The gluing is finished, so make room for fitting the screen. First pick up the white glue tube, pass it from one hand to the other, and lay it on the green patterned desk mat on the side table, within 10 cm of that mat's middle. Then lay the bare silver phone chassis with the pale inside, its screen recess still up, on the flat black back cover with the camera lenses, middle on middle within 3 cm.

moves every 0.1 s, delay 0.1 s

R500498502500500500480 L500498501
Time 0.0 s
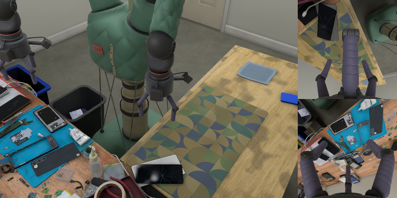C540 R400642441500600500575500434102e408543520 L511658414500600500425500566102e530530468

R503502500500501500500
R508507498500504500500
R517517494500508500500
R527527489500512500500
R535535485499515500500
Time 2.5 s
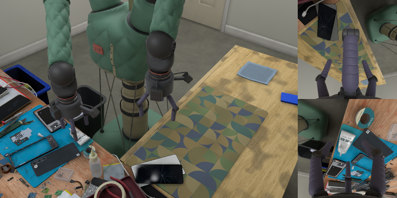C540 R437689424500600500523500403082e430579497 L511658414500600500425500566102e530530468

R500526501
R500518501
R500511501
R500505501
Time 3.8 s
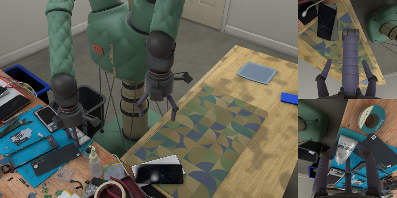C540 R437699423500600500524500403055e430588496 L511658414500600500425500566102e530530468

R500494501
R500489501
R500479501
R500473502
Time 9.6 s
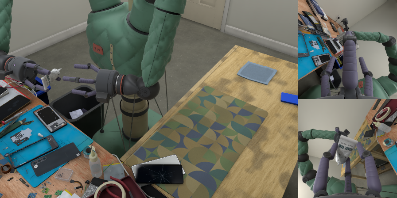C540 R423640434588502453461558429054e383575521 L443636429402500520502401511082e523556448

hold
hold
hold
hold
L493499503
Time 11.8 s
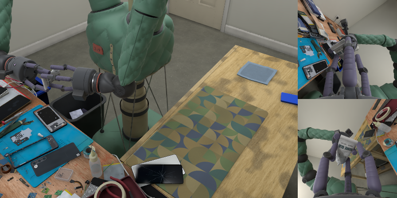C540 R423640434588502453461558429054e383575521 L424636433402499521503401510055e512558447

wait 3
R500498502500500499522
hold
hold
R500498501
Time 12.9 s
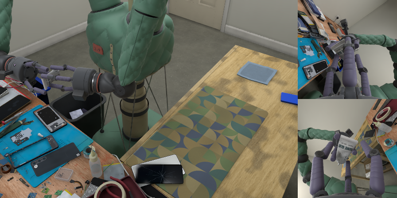C540 R423640434588501453461559429076e383575521 L424636433402499520503401511054e512558447

R480499515501500503526 L528503497499500496500
R473499523503500507500 L545508496498500491500
R471500529506500511500 L558516496497500486500
R474502532509500516500 L566521497496500481500
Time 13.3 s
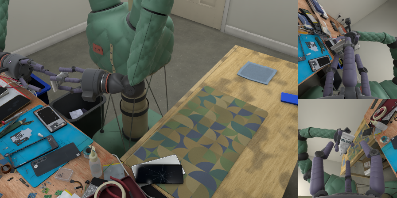C540 R417641438588506453459558430077e380573524 L434638431402505520497401512054e517556447

R477503533510500520500 L569525498495500477500
R480504534511500522500 L570527499495500475500
R480504534511500523500 L570528498494500474500
R480504535512500523500 L570528499494500474500
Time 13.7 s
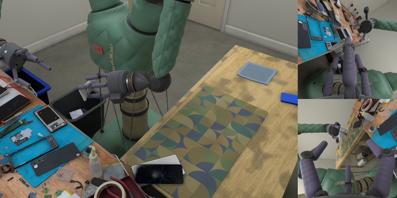C540 R409642448584529455446556437102e377562533 L456647430406529519474405517054e529551452

R480503534512500523500 L571528498494501474500
R480503534512499523500 L571528498495501474500
R480503534512499523500 L572528498495501474500
R480503534512499523500 L572528498495500474500
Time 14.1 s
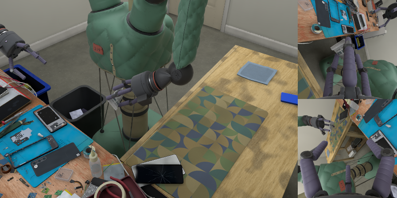C540 R403644459573555460433548444102e379550541 L479656429418555517449417522054e537545458

R480503535512500522500 L572528498494500473500
R480503535512500522500 L572527498494500473500
R480503535512500522500 L572527498495500473500
R479502534512500523500 L572527497495500474500
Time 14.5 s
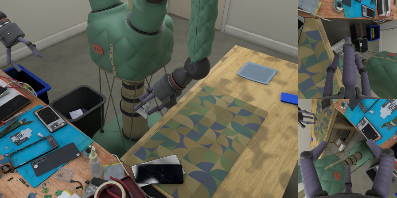C540 R396645470557576469422538449102e382540549 L502666428437576513428436527054e542542462

R479502534512500523500 L572527497495500474500
R479502534512500523500 L573526497494500474500
R479502535512499523500 L571528497494501473500
R479502535512499523500 L569531497494500473500
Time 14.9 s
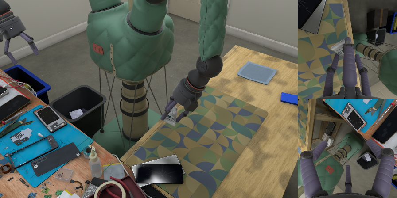C540 R390646481536591480415524454102e387532554 L525675427460591508413460529054e546542464

R480502534512500522500 L563536497495500474500
R481502532512500521500 L555540497495500476500
R483501530511500519500 L544541497495500479500
R485500524509500516500 L531540498496501483500
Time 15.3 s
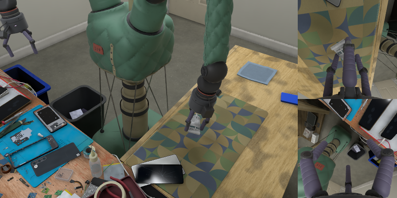C540 R383647491513599492411509455102e391528558 L545687426487599503406486531054e549546463

R489500519506500512500 L520533498497500488500
L511525500
L505515500
R499499503501500501500 L502507501
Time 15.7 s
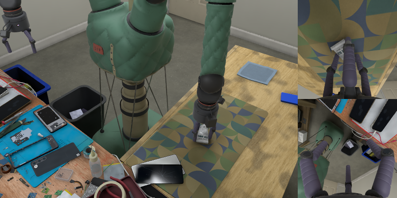C540 R380648496501600499410500456102e393526559 L552698426499600500405499531054e550555459

hold
hold
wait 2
L500500500500500500522
hold
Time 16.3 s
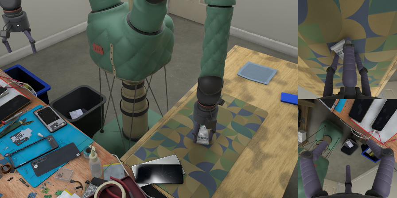C540 R380648497500600500410500456102e393526559 L552699426500600500405500531054e550557458

hold
hold
L500498501
hold
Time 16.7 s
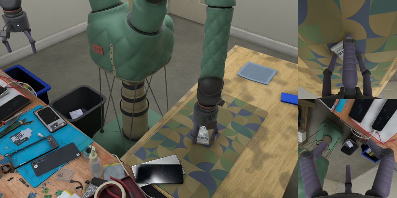C540 R380648497500600500410500456102e393526559 L552700425500600500405500531077e550557458

hold
L500493502
L499486501499500500525
L494472502499501500500
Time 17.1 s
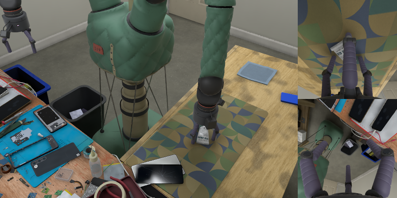C540 R380648497500600500410500456102e393526559 L552699426500600500405500531076e550557458

L487460503500502500500
L474452505500504500500
L462452507500505500500
L449461508500506500500
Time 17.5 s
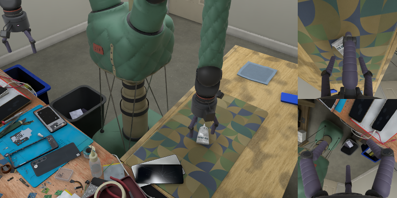C540 R380648497500600500410500456102e393526559 L549689426500600499406500533086e547548462

L440473510500507500500
L434484510501507500500e471487500
Re497498497 L430492511501507500500e470493494
L429496511500507500500
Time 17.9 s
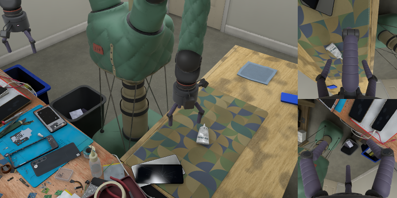C540 R380648497500600500410500456102e393526559 L531679428500600499408501540101e539539466

L428498512500507501500
L427498512500507501500
L427498512500507501500
L427499511500507501500
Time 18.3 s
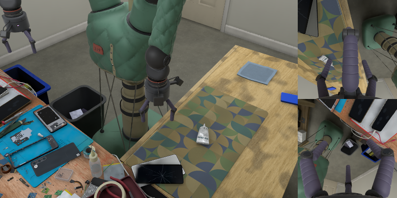C540 R380648497500600500410500456102e393525558 L508678432501600500412501547101e528538464

L428499511500507500500
L428499511500508501500
L428499511500508501500
L427499512500507501500
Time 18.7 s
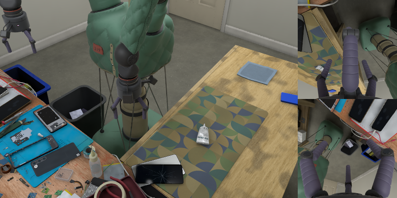C540 R380648497500600500410500456102e393525558 L484678435501600500416501554101e515540463

L427498511500507501500
L427498511500507500500
L428498512500507501500
L428499512500507501500
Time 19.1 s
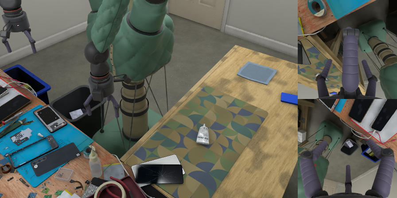C540 R380648497500600500410500456102e393525558 L461678438501600500420501560101e500543461

L428499511499507501500
L428500511500507501500
L429502511500507501500
L432509511500507501500
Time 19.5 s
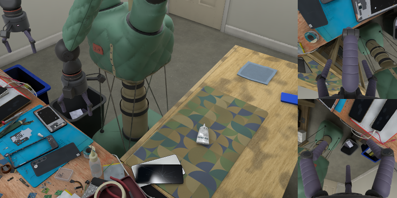C540 R380648497500600500410500456102e393525558 L437678441501600499425501566101e485546462

L436518510500507500500
L447522508500506501500
L460522507500505501500
L476514504
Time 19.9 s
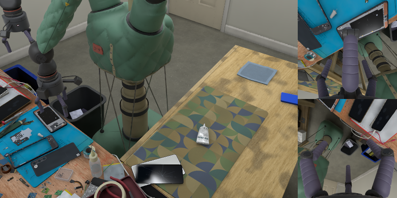C540 R380648497500600500410500456102e393525558 L416683445501600500431501572101e469555463

L489507502499502501500
hold
hold
L500499501
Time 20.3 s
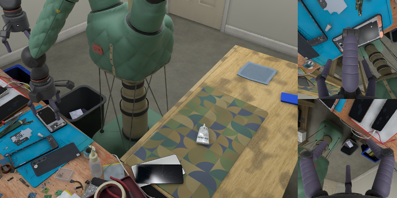C540 R380648497500600500410500456102e393525558 L410687445500600499433501574101e464559464

hold
L500500501
L501504500
L501511500
L501521501501499500500
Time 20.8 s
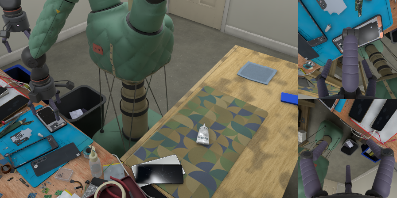C540 R380648497500600500410500456102e393525558 L410687445500600499433501574101e464559464

L501528501
L501529501
L500524501
L500516501
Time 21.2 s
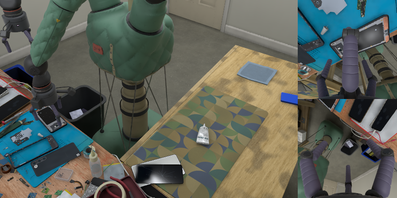C540 R380648497500600500410500456102e393525558 L410695445500600500432500574101e462566462

L500510501
hold
hold
hold
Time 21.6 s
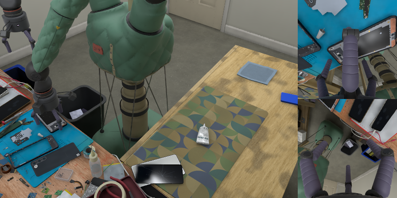C540 R380648497500600500410500456102e393525558 L409700446500600500432500574101e460569461

L501499501500500500481
hold
hold
L501498500
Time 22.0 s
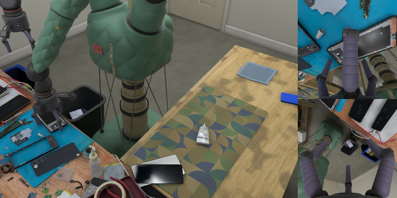C540 R380648497500600500410500456102e393525558 L410701446500600500432500574098e460570461

hold
hold
L501497501500500500494
L501493501
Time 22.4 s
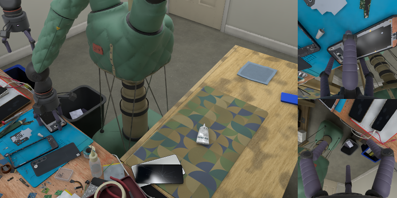C540 R380648497500600500410500456102e393525558 L410701445500600500432500574086e460570461

L501488501
L501481501
L501477501
L500477500
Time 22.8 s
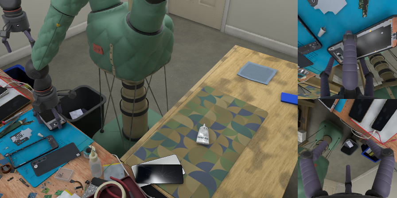C540 R380648497500600500410500456102e393525558 L410697446500600500432500574086e461568462

L500482500
L500489501
hold
L501497501
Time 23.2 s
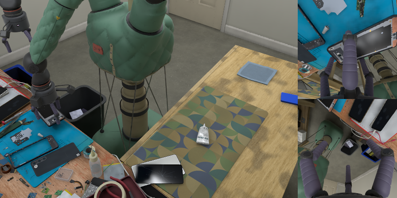C540 R380648497500600500410500456102e393525558 L410692446500600500432500574086e462563463

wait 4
L501498499
L502498499
hold
hold
